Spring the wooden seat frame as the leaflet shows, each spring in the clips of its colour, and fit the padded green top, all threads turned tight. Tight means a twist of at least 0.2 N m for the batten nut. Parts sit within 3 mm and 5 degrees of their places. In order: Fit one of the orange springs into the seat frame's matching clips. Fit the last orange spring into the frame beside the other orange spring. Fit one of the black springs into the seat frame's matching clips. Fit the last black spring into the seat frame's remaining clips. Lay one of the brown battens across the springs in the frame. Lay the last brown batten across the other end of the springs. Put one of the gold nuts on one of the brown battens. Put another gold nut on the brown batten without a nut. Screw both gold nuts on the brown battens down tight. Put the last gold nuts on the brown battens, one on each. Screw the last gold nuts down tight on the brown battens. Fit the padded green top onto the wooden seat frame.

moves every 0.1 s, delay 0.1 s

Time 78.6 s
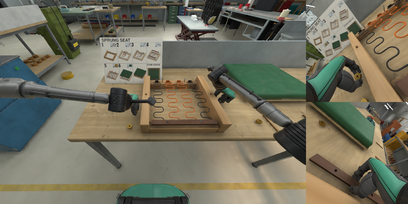C546 R601613357500600501600500500018t515515625i523549625m507548624r490541558l479540552e600565275 L478603331500600504500504400017t515469624i524438625m506436625r490459556l478459551e400528281 E500538

R497504500t501515498i498492497m498495498
R497504500t501511498i499494497m498496498r500501499l500501499
R497504500t501509499i499495498m499497499r499501499
Rt500507500i499496499m499498499r499501500l500500501
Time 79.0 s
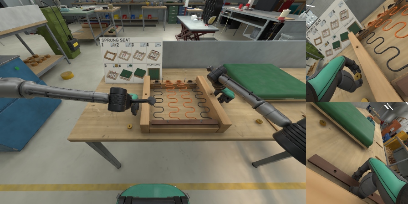C546 R601614357500600500600500500019t516513625i523547625m506548625r490542556l478542551e599566275 L478603330500600504500504400017t515469624i524438625m506436625r490457556l478458551e400527281 E500538

Rt500507500r500500502
R499501500l501499502
R500495500r500499502l501499502
R500486500t501508499m500497498r500500501
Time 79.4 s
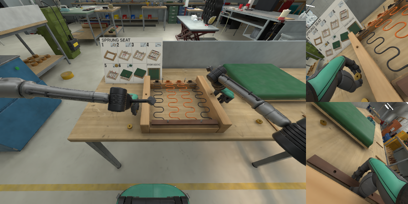C546 R600613357500600500600500500020t515512625i523547625m506548625r490542558l479541553e599566275 L478603330500600504500504400017t515469624i524438625m506436625r490457556l478458551e400527281 E500538

R501473500t501510499i499496498 L500499500
R499464500500498500500i499495498e506486503
R494457503500493500500t501511499m500496498r500501499l500500499e506483504
R488457507499486500500t502513499i498494498r500501498l500501498e504483505
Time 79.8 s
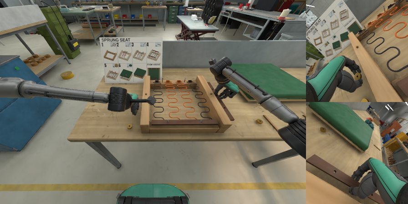C546 R600602357500600500600500502020t515513625i524547625m506548624r490542559l479541553e601562275 L478603330500600504500504400017t515469624i524438625m506436625r490457556l478458551e400527281 E500538

R480462512500482500500m499495497
R475470515500481500500t501511499
R472476517500481500500t498508499m500498499
R470480518500481500500t495508499i498494498m500501501
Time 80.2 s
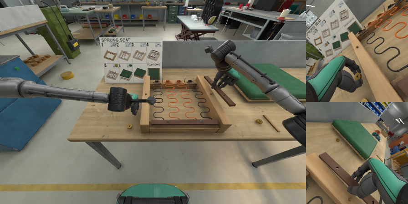C546 R591587362500600500596500527019t521512625i524549625m505545622r490543557l478542552e601556278 L478603331500600504500504400017t515469624i524438625m506436625r490457556l478458551e400527281 E500538

R470484518500481500500t492510499i498495498r500500501l500499501
R471487518500481500500t499510499i499498499m499496498
R472489517500481500500t501509499
R472490517500481500500i500499500
